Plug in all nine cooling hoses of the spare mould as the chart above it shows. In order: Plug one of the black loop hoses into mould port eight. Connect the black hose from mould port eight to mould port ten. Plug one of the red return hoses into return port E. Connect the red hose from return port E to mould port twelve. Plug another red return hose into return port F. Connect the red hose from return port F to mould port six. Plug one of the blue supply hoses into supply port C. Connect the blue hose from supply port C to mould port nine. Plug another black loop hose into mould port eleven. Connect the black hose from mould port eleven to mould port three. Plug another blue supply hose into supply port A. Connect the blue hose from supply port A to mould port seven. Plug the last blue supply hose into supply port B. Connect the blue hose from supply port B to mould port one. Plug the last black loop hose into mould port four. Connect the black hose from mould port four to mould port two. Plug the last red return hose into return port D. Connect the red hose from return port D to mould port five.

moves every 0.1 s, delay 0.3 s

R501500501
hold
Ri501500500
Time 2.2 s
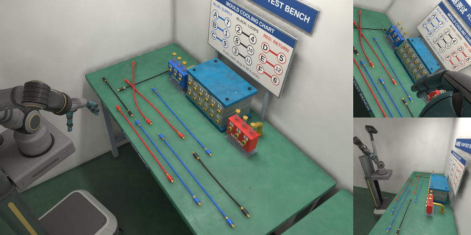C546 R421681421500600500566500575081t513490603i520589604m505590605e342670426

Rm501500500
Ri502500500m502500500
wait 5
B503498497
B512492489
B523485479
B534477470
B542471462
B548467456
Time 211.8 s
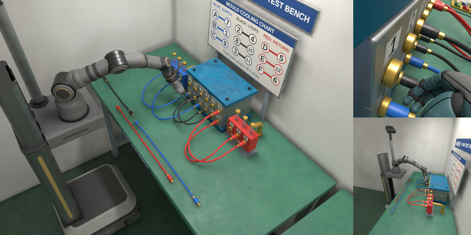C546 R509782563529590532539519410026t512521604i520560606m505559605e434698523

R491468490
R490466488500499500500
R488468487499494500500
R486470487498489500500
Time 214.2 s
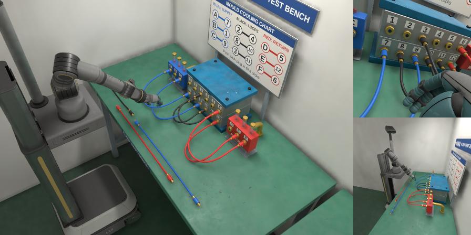C546 R468770531500592539600499502027t513519605i520559606m505559605e397673478

R476521480501478496500
R475523480501478497500
R477523482501480498500
R481520486501484498500
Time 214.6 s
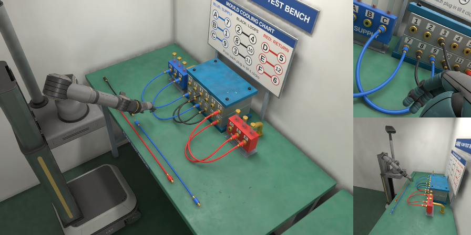C546 R459776525495592540595493530027t513519605i520559606m505559605e389685463

R489513491501490499500
hold
hold
hold
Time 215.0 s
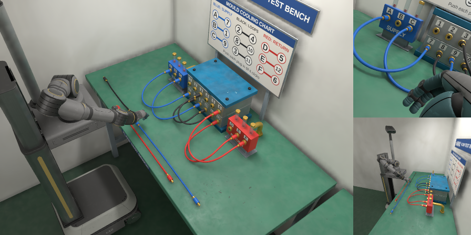C546 R451784518489591539585488552027t513519605i520559606m505559605e383695455

hold
hold
hold
R502500501
hold
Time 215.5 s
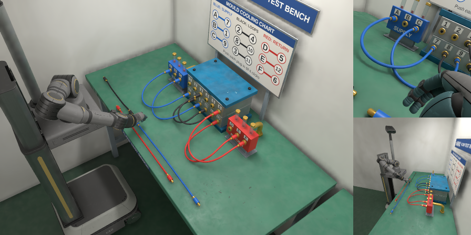C546 R449786517487591539582488556027t513519605i520559606m505559605e382697454

hold
hold
R498510505500501500500
R495520510500502500500
R495525512
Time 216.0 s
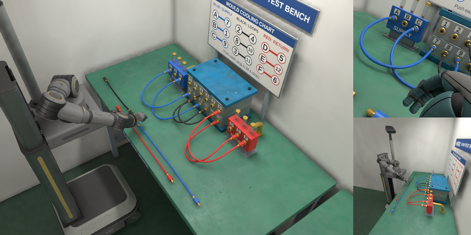C546 R450786517487591539582488556027t513519605i520559606m505559605e383697454

R496522510
R498514506
hold
Rt499504500i500496500m500497500
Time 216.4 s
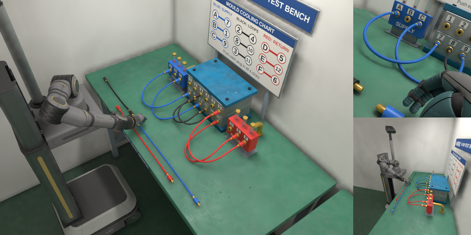C546 R448791519488591539583488554027t513519605i520559606m505559605e385701453

Rt499505500i500494500m500491500
Rt499505500i500494500m500495500
Rt499505500i500494500m500494500
Rt499505500i500495500m500496500
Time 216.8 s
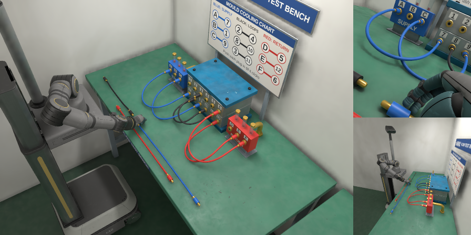C546 R448794520488591539583488554024t513521605i520557606m505558605e386703452

Rt499501500i500498500m500498500
Rt499508497i500496498m500497498
Rt500515495i499493497m499494497
Rt501520493i499491496m499492496
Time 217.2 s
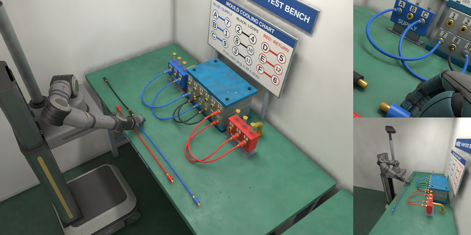C546 R448794521488591539583488554015t514524605i520551606m506551606e386703453

Ri498490497
Ri498489496
hold
hold
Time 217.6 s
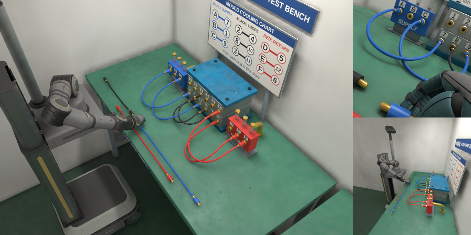C546 R448794521488591539583488554012t514527604i520551605m505550605e386703452

R501491500500502500500
R501481501499504501500
R502471506499508502500t501515495i498491497m500494498
R505468513499512502500t501512496i498492497m500496498
R508472521499516503500t501513496m500495498
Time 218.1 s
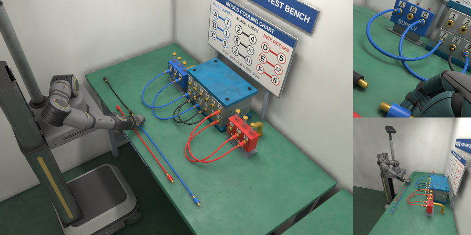C546 R448794521488591539583488554011t514527604i520551605m505550604e386703452

R510478524498518503500t501515495i499490497m500494498
R508488519499514502500t502517494m500493497
Ri498489496
hold
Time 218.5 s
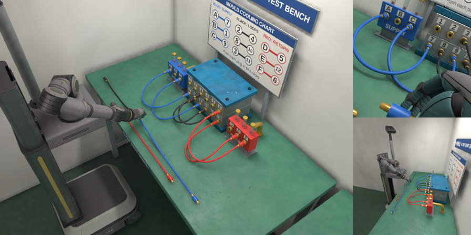C546 R449783525491592539590491542011t513527604i520551605m505550605e385692457

R500499500500500500500t501512496i498492497m500496498
hold
hold
B500501500
